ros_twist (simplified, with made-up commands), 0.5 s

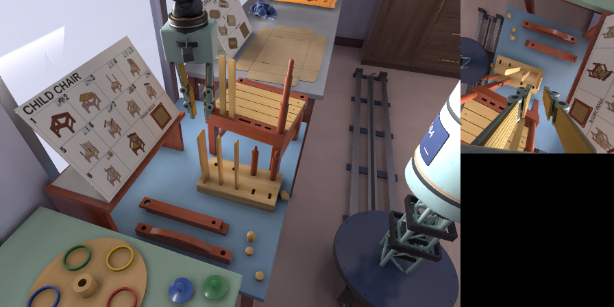R 787 162 334, -3 -1 -100, 98 20 -4, 31. Base. Camera 479 778 819, 24 -68 -70, -94 -33 0

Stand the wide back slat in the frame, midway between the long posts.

twist: {linear: {x: 0.003, y: 0.014, z: -0.056}, angular: {x: 0.00, y: 0.02, z: -0.34}}
gripper: {position: 0.031}
cmd_vel: {linear: {x: 0.000, y: 0.000}, angular: {z: 0.000}}
